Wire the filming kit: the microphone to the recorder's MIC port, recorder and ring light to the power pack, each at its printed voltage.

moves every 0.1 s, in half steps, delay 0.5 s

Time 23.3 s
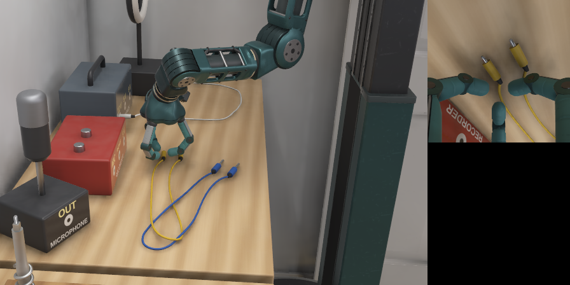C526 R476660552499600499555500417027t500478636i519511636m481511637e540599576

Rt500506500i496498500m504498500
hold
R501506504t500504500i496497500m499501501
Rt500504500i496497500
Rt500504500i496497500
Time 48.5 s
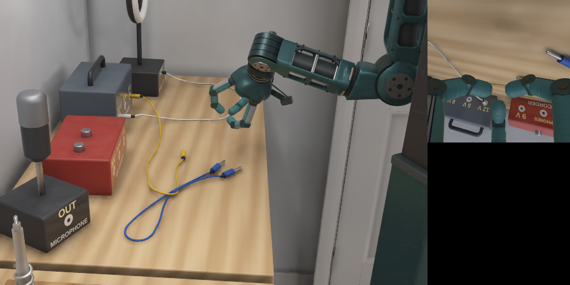C526 R507641566451584524443490418020t500482636i516509636m484509636e590601532

R461526488482512498500
R482514495
R496504499497502500500
hold
hold
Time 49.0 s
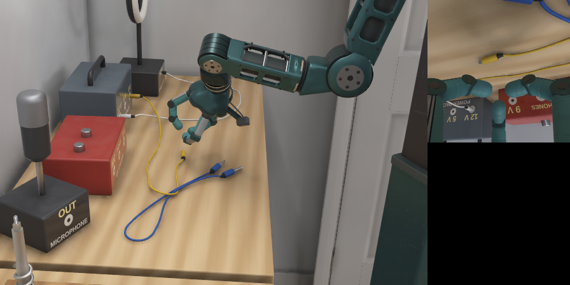C526 R485649556450586512429468437020t500482636i516509636m484509636e567597533

R503504500499500493500
R504512501497500483500
R506520500493500470500
R510526499492500460500
R513530499489500455500
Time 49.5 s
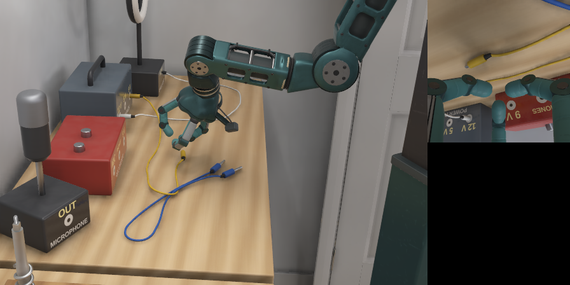C526 R483651555451587510427466440020t500482636i516509636m484509636e564596534

R513532499491500453500
R510530499492500460500
R510528499493500467500
R508524500496500482500
R506520500499500493500
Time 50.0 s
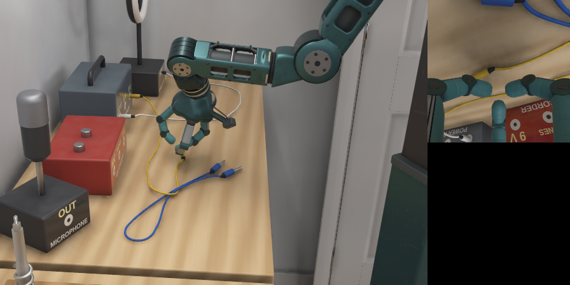C526 R485656555472596506421481441020t500482636i516509636m484509636e555592535

R506516500500500497500
R503510500t500502500i498499500m502499500
Rt500505500i496498500m504498500
hold
R501504499t500504500i496498500m504498500
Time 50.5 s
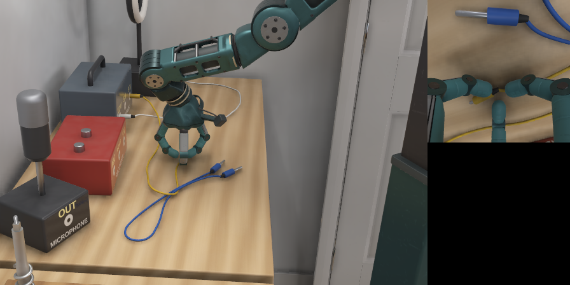C526 R488663554499600500419499442020t500482636i516509636m484509636e534577538

Rt500499500i496498500m500500501
Rt500501499i497498498m503498498
Rt500506496i493496494m508495494
Rt500509494i490494491m512493491
Rt500507496i493496495m509495494
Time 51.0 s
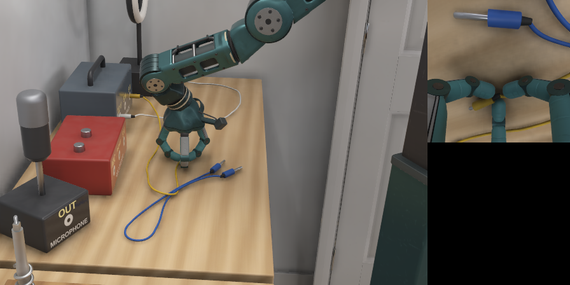C526 R488664555500600500419500442012t500486636i513507636m487508636e530573538

Rt500502500i498499500m505497498
hold
Rt500502500i498499499
Rt500504498i496498497m507496496
Rt500505497i494497496m509495494
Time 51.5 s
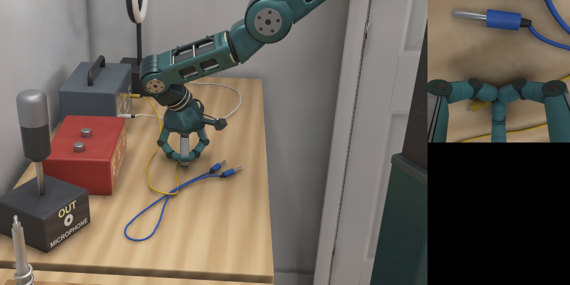C526 R488665554500600500419500442002t500490633i507504632m490506634e530573538

R500498500t500506497i493496495m510494494
R500490500t500507496i492495494m511494493
R499482501500496503500
R497476503500492506500t500506497i493496495m510494493
R497478503504484510500t500505497i494496496m509495494
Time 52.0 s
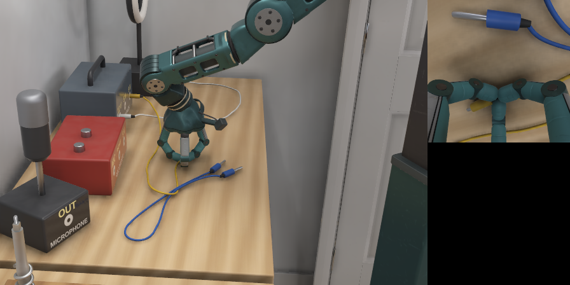C526 R488665554500600500419500442002t500490634i507504633m490506635e530573538

R497482503507476518500t500504498i495497497m508495495
R496486504510470524500m507496496
R494488506512466527500t500503499i497498498
R491490506515462527500m505497497
R490492507517462526500t500502499i498499499m504497498
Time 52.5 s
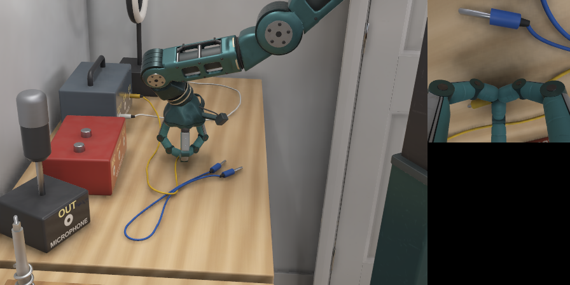C526 R488661555498600500421498439001t500491635i506504634m491505635e536579537

R489494508518460521500i499499499m504498498
R487496510520460517500t500501500i499500500m503498499
R486496508520460514500i501500500
R484496510520460509500m502499499
R484498510518458502500
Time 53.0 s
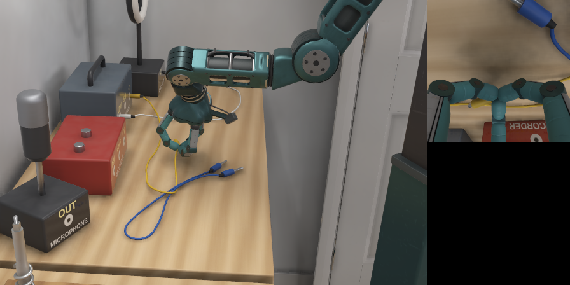C526 R486658556475597506444491418002t500491636i506504635m490506636e554591534

R483500511518456496500
R480502511516456490500i500500501
R480502511513458485500
R477498511510460482500t500501500
R479500510507460479500
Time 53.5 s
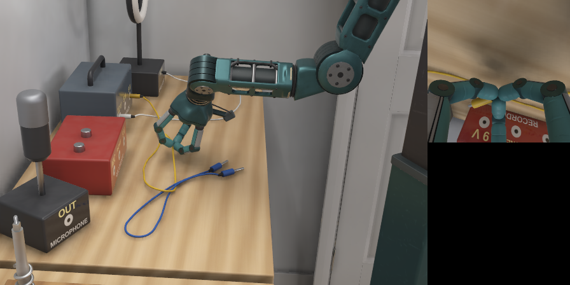C526 R482656558461591510478501403003t500490637i507504635m490506637e565596533

R477500508505462476500
R480500508500466475500t500501499
R480500508498466475500
R480500505499466476500
R483500505499472482500
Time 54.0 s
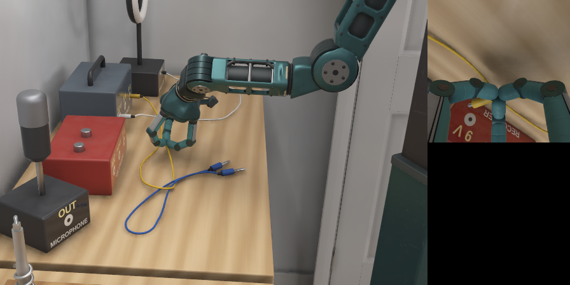C526 R477657561469595507517513402003t500490637i507504636m490506637e564596534

R489498503497482489500
R496498501499490496500
hold
R501500501500500500500
R500500500
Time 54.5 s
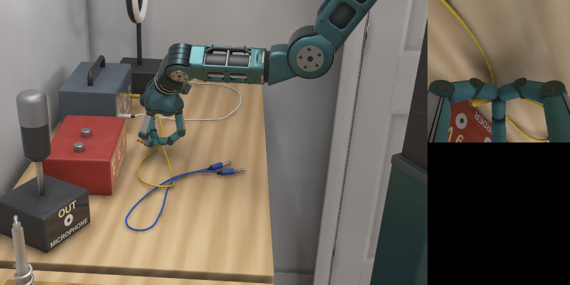C526 R472657563489599501549506413003t500490637i507504636m490506637e552590537

hold
Rt500502499i499500499m503498498
R496498493t500504497i497498497m506497496
R490496487500500503500i496498497
R486494483
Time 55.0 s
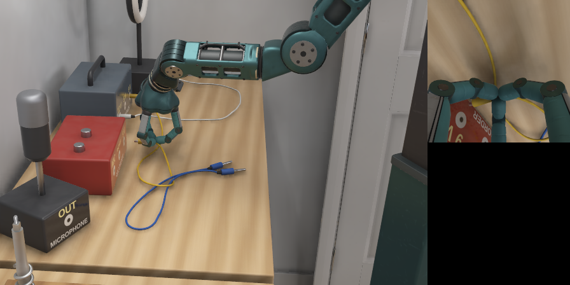C526 R471657563493600499554503416003t500490637i507504636m490506637e549588538

R482494481501502504500
R482494487500502503500
R486498494
R487500498
R486500500
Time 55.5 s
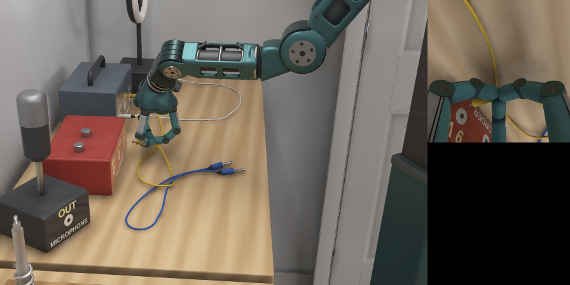C526 R469656561492600499554504416002t500490637i507504635m490506637e548588538

R487498501
R486498500
R482496501
R476496501
R476498501
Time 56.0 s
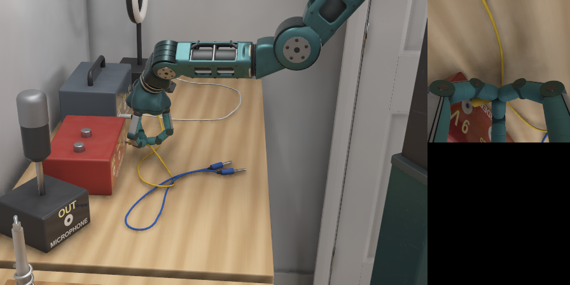C526 R465656559491600499553504416002t500490636i507504635m490506637e544585537

R475496500
R480498500
hold
hold
R484496501
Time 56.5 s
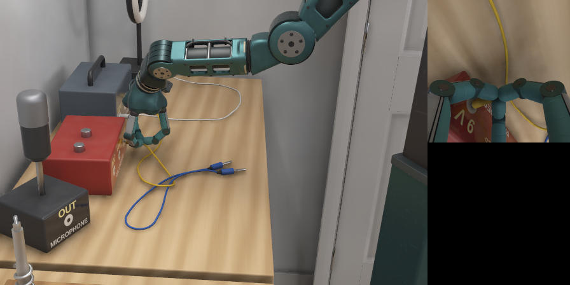C526 R464656559491600499553504416002t500491636i507504635m490506637e541583537

R489496500t500501499i500500499m503498498
R494498500t500495500i505503500m498501499
R500496500t500491500i509505501m493504500
R506494500t500490500i510506501
R511492500t500492500i507504501m493504500
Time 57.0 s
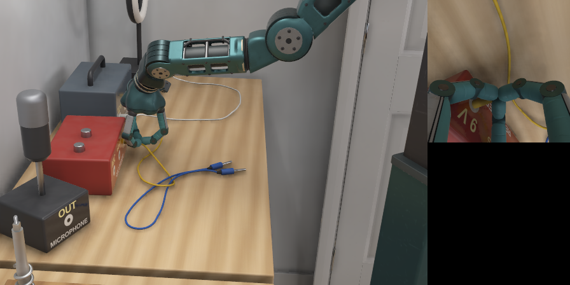C526 R463656559491600500553504416002t500491636i507504635m490506637e540582537

R517486500500500503500t500497500m497502500
R520480497497502508500
R523482495495508518500
R526486492491514528500t500501500
R531490486484520535500
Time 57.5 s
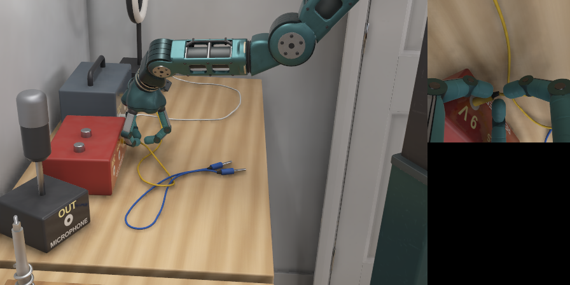C526 R463655559490600499553505416018t500482636i515509636m485509636e542584537

R536490479474528536500
R546488470464536535500
R553486463456540532500
R556488454450542526500
R555490450447542520500
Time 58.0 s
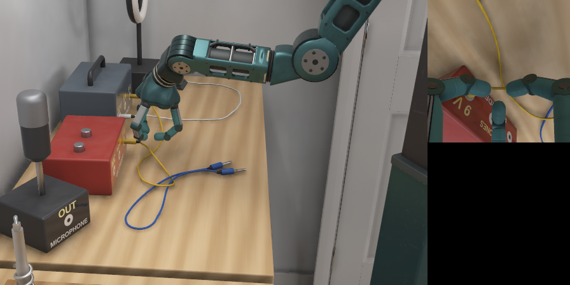C526 R469650557472596495544508411022t500480636i517510636m483510636e559594536

R555492444445542518500
R555492441443542513500
R553494437445540509500
R552494436443538505500
R552496430442540501500
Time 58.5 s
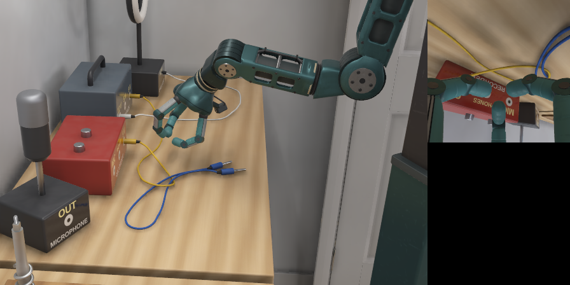C526 R482647546443578476511478403022t500481636i517510636m483510636e582600533

R551496426441540496500
R549498422441538491500
R545500420444534485500
R542500417445534481500
R541500413445534475500
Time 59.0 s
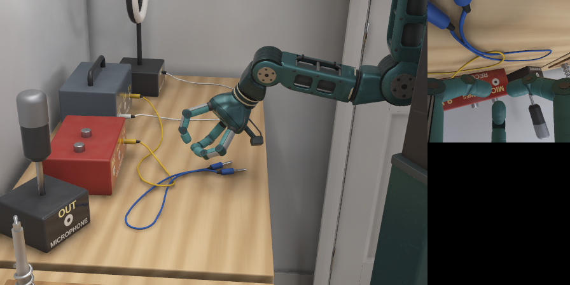C526 R494644532427560466484438423022t500481636i517510636m483510636e597601531

R540500406445536467500
R535500402447536460500
R531498400451538453500
R526500403456538448500
R516498410463538444500
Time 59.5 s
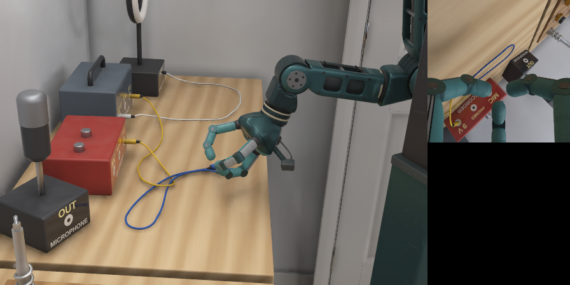C526 R507644511422552465456414473022t500481636i517510636m483510636e609599533

R510498418470536443500
R503496431478532446500
R498496443484530449500
R496496462491522459500
R496498476495514472500
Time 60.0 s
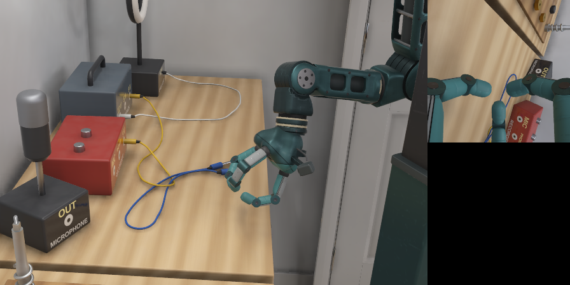C526 R516644484435569467424444532022t500481636i517510636m483510636e601600535

hold
R500498497499502496500
hold
hold
B500500499
